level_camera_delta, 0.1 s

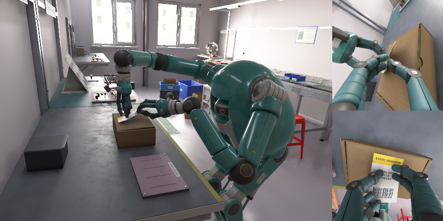R -167 328 956, 2 100 2, -53 -1 85, 17, tips 0 -18 146, 12 17 147, -12 17 147. L -95 315 956, -86 26 43, 42 84 34, 0, tips 0 5 145, 12 -7 147, -12 -9 146. Base. Camera 440, 1 31 95, 100 -4 0

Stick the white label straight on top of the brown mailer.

R500506500500500500499t500500500i500500500m500500500 L500500500500500500501t500492496i500509496m500506498 B500500500
